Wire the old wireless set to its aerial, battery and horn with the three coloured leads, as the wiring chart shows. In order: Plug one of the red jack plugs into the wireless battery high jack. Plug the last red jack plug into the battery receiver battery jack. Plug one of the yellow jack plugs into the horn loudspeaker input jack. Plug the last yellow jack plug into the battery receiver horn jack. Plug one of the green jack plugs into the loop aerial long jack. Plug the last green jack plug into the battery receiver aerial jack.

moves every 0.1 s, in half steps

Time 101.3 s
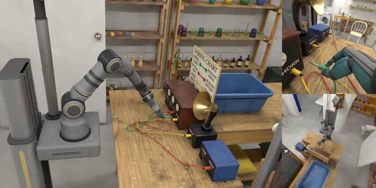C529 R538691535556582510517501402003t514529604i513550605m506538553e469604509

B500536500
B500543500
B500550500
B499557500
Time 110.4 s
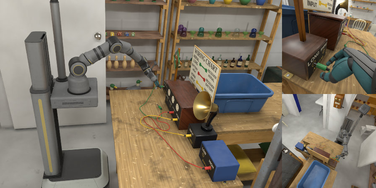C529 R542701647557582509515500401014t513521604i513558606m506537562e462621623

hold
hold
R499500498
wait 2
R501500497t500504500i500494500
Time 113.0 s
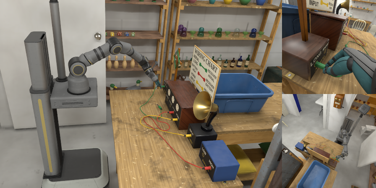C529 R544701648556583508515499401000t511535605i513551607m506537559e463624624

R507500501
R505500502t503515494i504481493
Rt503516494i504480493m500500499
Rt502518493i503479492
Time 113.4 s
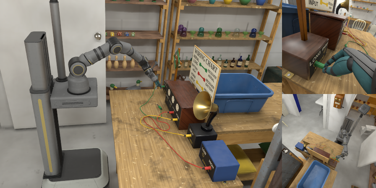C529 R543702648556583508515499401000t514535605i518550607m506537558e463623624

Ri498478491m500500499
Rt498518493i496481492
hold
Rt500515494i499481493
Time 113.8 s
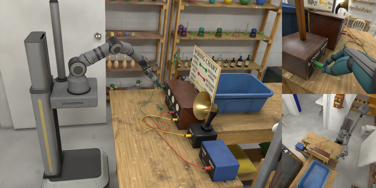C529 R542702647556583508514499401000t516534606i521549607m506537557e463623624

Rt497505497i494491496m500500502
Rt496493498i492504498m500500505
Rt497490499i493511499
Rt499488499i497511499m500500504
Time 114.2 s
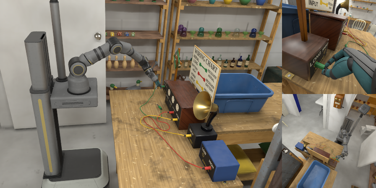C529 R544701648556582508515500401004t513528604i514553606m506537561e463624624

Rt500492500i498508499
Rt500497500i498503499
Ri499500500
R499496498i500498500
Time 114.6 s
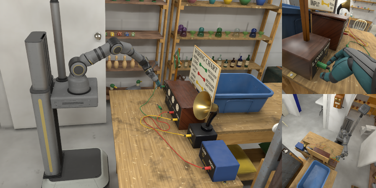C529 R544701649556582509516500401015t512521605i512559605m506537563e463624624

R495490498
R485480495
R474466494
R464452482500494500500
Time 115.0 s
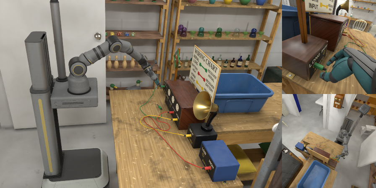C529 R542698648556582509516500401014t512521605i512558605m506537563e462621623

R462444466500484500500
R469442442500468500500
R484446420500452500500
R496452402499440503500
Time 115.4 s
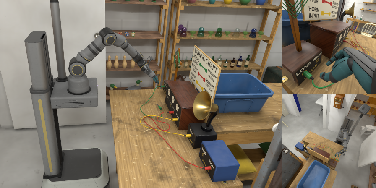C529 R537688639554582520536500407014t512521605i512558605m506537563e454607614

R503462394499434503500
R506472391499430503500
R508480390500430500500
R509492392501430502500
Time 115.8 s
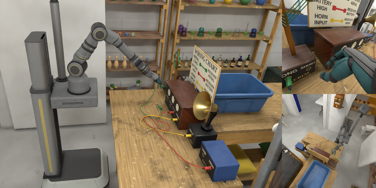C529 R538683621542582539569499428014t513521605i512558605m506537563e443597602

R507504397500432504500
R505514398500434504500
R508520397499432503500
R513518392502432499500
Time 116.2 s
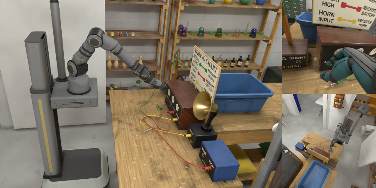C529 R538687605521584550592501461014t513521605i512558605m506537563e442600582

R518524388503430497500
R518532388503432497500
R518546393503434497500
R514552405501440497500
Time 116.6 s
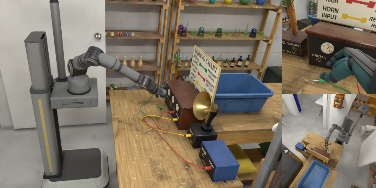C529 R540692587500583555600500500014t513521605i512558605m506537563e443618558

R508548427502452499500
R504536453500468500500
R501520476
R501508491500494500500
